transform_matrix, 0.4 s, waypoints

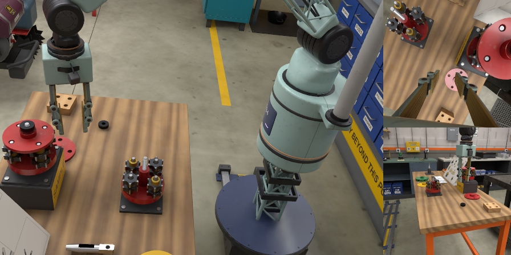R 823 329 146, -2 1 -100, 97 26 -1, 54. Camera 615 1255 924, -11 -77 -63, -99 4 13
matrix: -0.261 0.965 -0.017 0.823 0.965 0.261 0.006 0.329 0.010 -0.015 -1.000 0.146; gripper: 0.054

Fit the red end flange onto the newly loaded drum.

matrix: -0.260 0.965 0.003 0.884 0.965 0.260 0.002 0.299 0.001 0.004 -1.000 0.088
